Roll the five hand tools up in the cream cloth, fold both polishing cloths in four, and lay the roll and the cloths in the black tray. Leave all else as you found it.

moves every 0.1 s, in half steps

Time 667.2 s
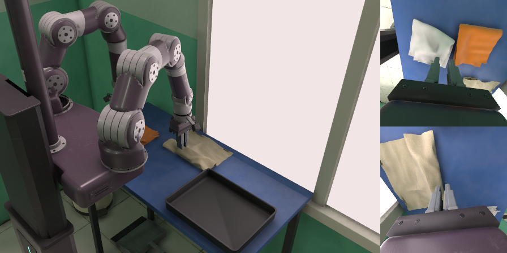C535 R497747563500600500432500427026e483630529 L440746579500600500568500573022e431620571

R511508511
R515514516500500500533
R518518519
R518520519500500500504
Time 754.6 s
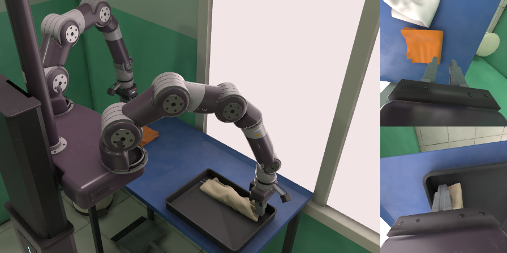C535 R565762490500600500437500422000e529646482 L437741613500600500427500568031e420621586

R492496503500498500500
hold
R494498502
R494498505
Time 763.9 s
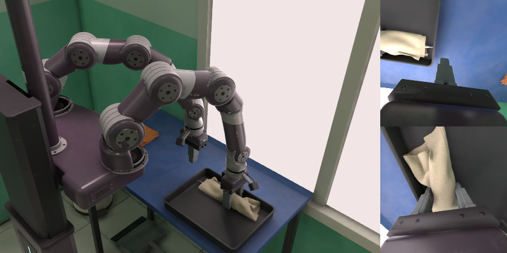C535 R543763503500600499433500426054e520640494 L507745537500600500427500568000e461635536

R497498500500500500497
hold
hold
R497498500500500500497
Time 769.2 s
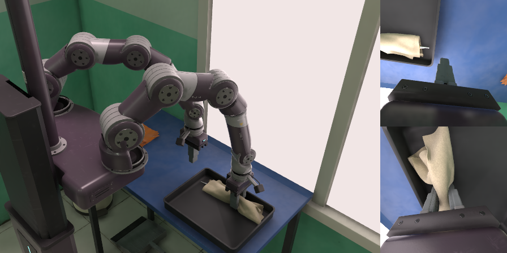C535 R547762500500600500433500426026e522641492 L507745537500600500427500568000e461635536

R507498492499500498497
R505498493
R502498496
R500498497
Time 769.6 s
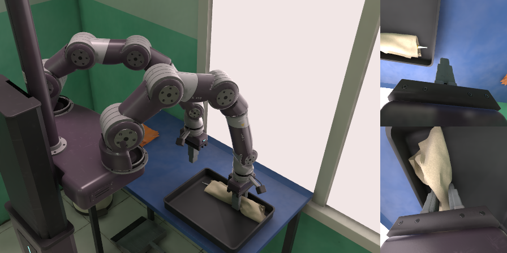C535 R548762499500600499433499426026e523641491 L507745537500600500427500568000e461635536

hold
hold
hold
hold
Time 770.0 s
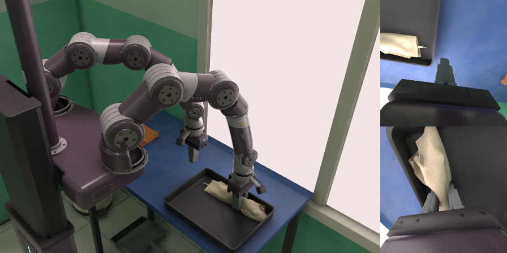C535 R548762499500600499433500426026e523641491 L507745537500600500427500568000e461635536

hold
hold
hold
hold
hold
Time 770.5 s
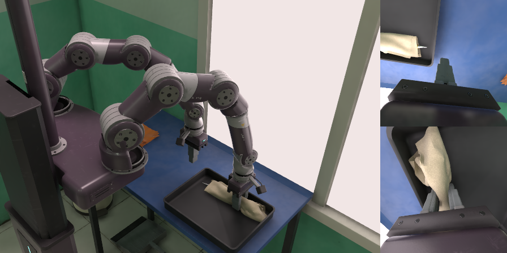C535 R548762499500600499433500426026e523641491 L507745537500600500427500568000e461635536

hold
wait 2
L500500497
L505500491
R500500497 L511500481
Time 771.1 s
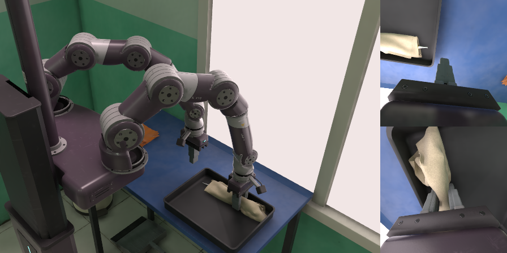C535 R548762499500600499433500426026e523641491 L508745536500600500427500568000e461636535

L514502476
R502498496 L516504472
R502498496 L518506471
R503498498 L517510474502502499500
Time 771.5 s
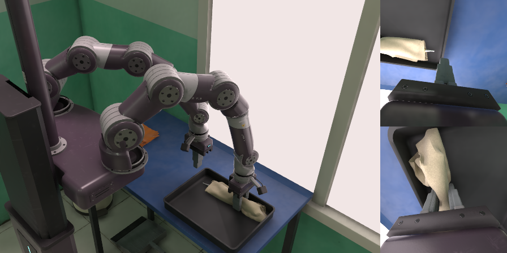C535 R549762498500600499433500426026e523641490 L512746530500600500427500568000e463639532

R503498498 L514518479
R502498496 L507526487
R500498497 L501528494
R500498497 L496522498
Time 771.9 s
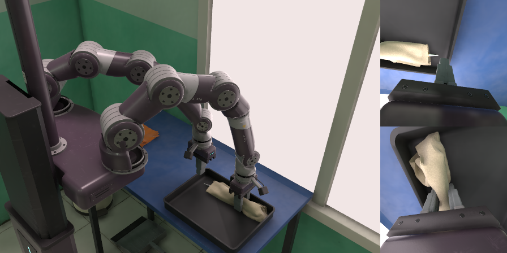C535 R550762498500600499433500426026e523641490 L514751527500600501427499569000e464645530

L497514500
hold
hold
hold
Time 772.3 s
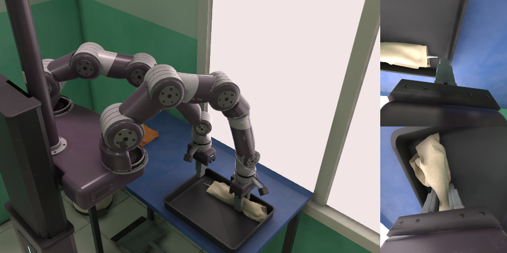C535 R550762497500600499433500426026e523641489 L514754527500600501427500569000e465647530

hold
hold
hold
hold
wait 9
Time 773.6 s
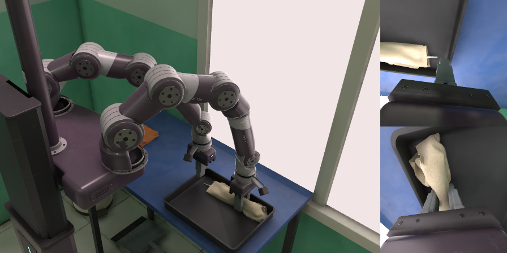C535 R550762497500600499433500426026e523641489 L514754527500600501427500569000e465647530

hold
hold
hold
hold
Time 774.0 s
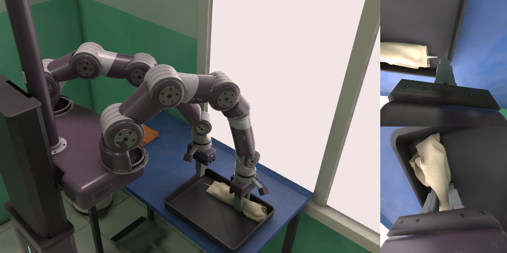C535 R550762497500600499433500426026e523641489 L514754527500600501427500569000e465647530

hold
hold
hold
hold
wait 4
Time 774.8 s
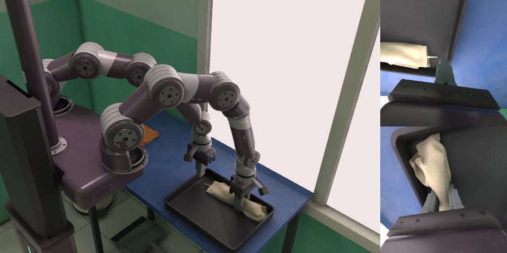C535 R550762497500600499433500426026e523641489 L514754527500600501427500569000e465647530

hold
hold
hold
hold
hold
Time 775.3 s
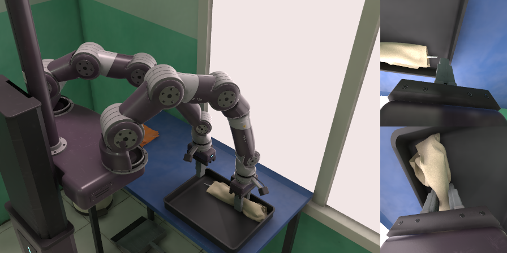C535 R550762497500600499433500426026e523641489 L514754527500600501427500569000e465647530

hold
hold
hold
hold
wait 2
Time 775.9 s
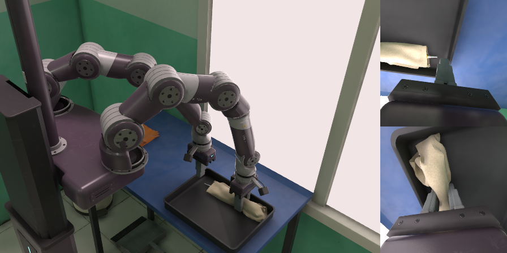C535 R550762497500600499433500426026e523641489 L514754527500600501427500569000e465647530

hold
hold
hold
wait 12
L497500500
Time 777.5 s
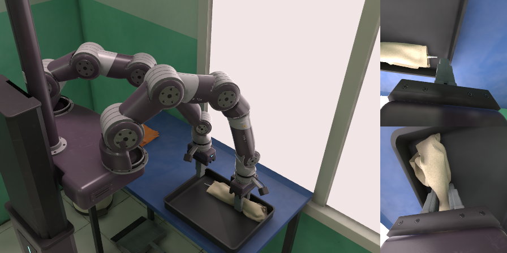C535 R550762497500600499433500426026e523641489 L514754527500600501427500569000e465647530

L497504500
L497508500
L497508500
L499508498
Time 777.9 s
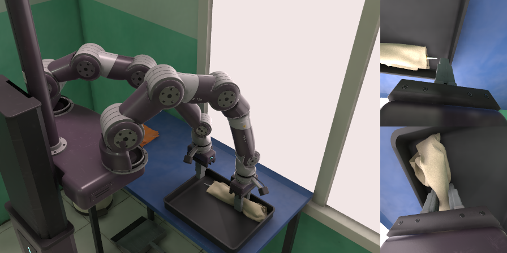C535 R550762497500600499433500426026e523641489 L514756527500600501427500569000e465648530

L499510498
L497510500
L498508501
L498508501
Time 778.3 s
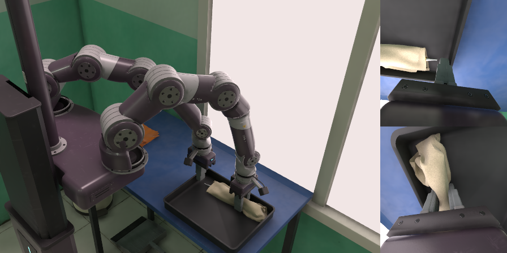C535 R550762497500600499433500426026e523641489 L514758527500600501427500569000e465651529

L497510500499498498500
L497510500
L497510500500500500500
L497510500
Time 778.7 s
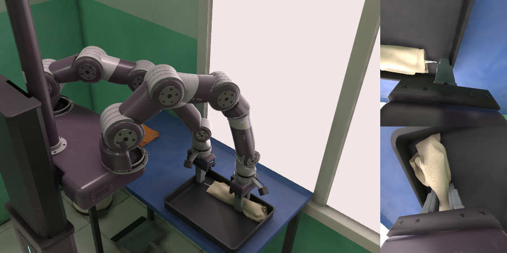C535 R550762497500600499433500426026e523641489 L514761527500600500427500568000e465653530

L497508500
L497508500
L499508498
L497498500
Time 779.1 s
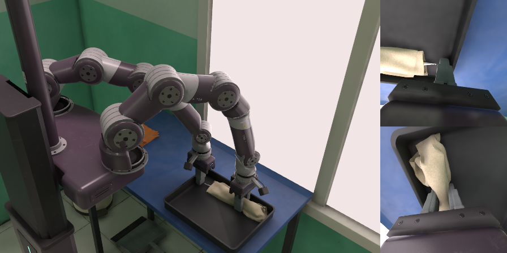C535 R550762497500600499433500426026e523641489 L514763527500600500427500568000e466655529

hold
hold
hold
hold
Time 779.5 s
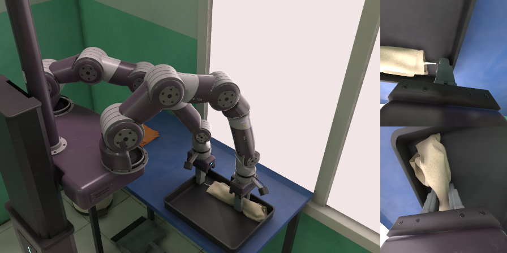C535 R550762497500600499433500426026e523641489 L514762527500600500427500568000e466654529

hold
hold
hold
hold
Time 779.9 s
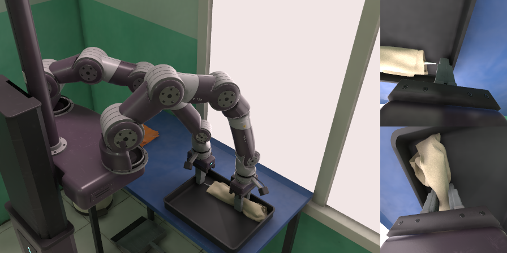C535 R550762497500600499433500426026e523641489 L514762527500600500427500568000e466654529

hold
hold
hold
hold
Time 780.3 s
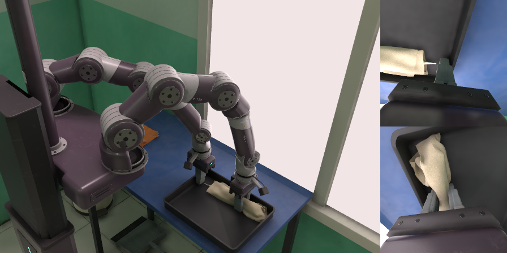C535 R550762497500600499433500426026e523641489 L514762527500600500427500568000e466654529

hold
hold
hold
hold
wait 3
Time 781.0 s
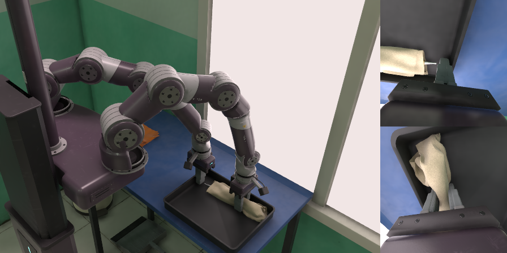C535 R550762497500600499433500426026e523641489 L514762527500600500427500568000e466654529

hold
hold
hold
hold
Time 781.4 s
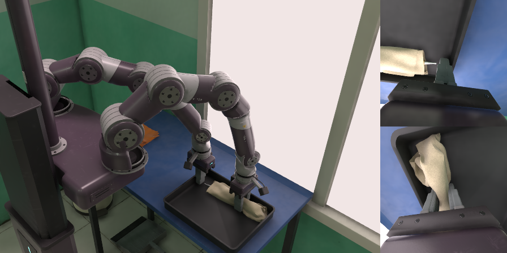C535 R550762497500600499433500426026e523641489 L514762527500600500427500568000e466654529

hold
hold
hold
hold
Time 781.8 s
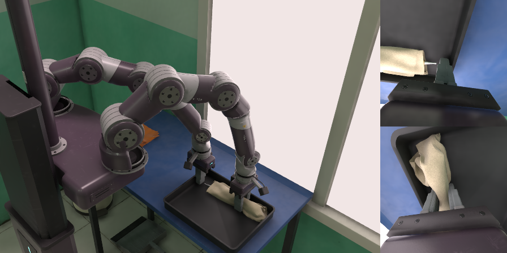C535 R550762497500600499433500426026e523641489 L514762527500600500427500568000e466654529

hold
hold
hold
hold
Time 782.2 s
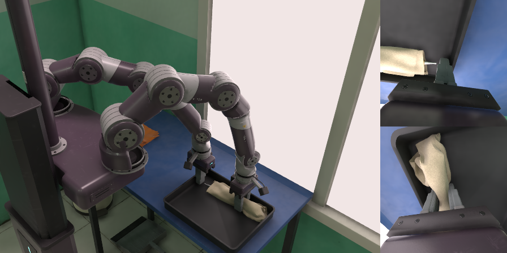C535 R550762497500600499433500426026e523641489 L514762527500600500427500568000e466654529

hold
hold
hold
hold
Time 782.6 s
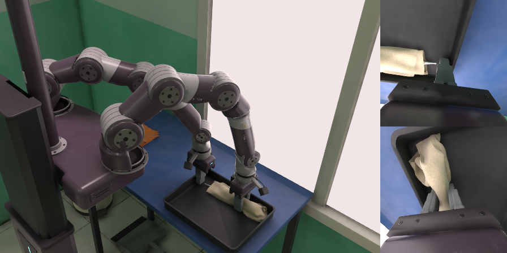C535 R550762497500600499433500426026e523641489 L514762527500600500427500568000e466654529

hold
hold
hold
hold
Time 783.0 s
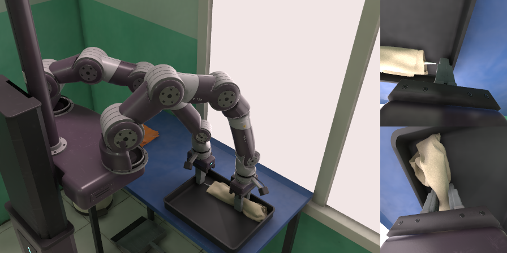C535 R550762497500600499433500426026e523641489 L514762527500600500427500568000e466654529

hold
hold
hold
hold
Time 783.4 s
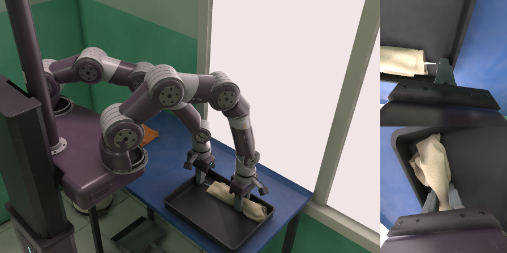C535 R550762497500600499433500426026e523641489 L514762527500600500427500568000e466654529

hold
hold
hold
hold
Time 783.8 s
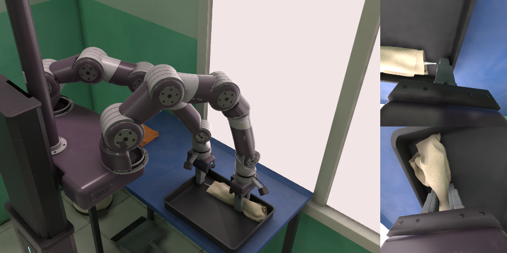C535 R550762497500600499433500426026e523641489 L514762527500600500427500568000e466654529

hold
hold
hold
hold
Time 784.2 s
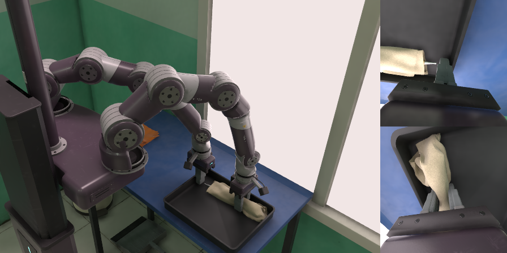C535 R550762497500600499433500426026e523641489 L514762527500600500427500568000e466654529

hold
hold
hold
hold
hold
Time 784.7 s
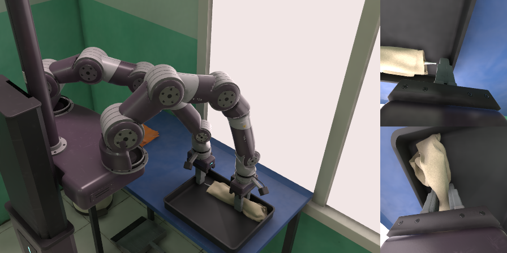C535 R550762497500600499433500426026e523641489 L514762527500600500427500568000e466654529

hold
L500498500
L502498499
L502500496
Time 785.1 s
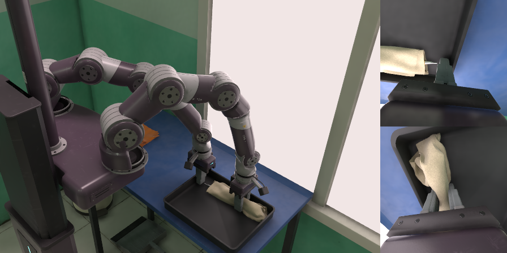C535 R550762497500600499433500426026e523641489 L515762527500600500427500568000e466655529

L503502495
L503504495
L503502495
L506500495
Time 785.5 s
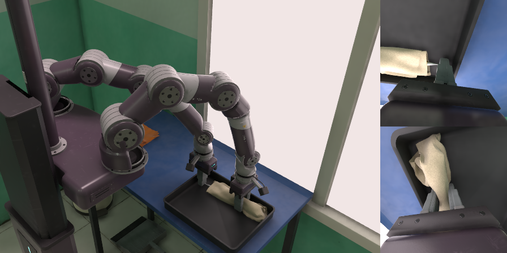C535 R550762497500600499433500426026e523641489 L516763526500600500427500568000e466657529

L506498495499500498500
L505498493
L507498492
L507498492
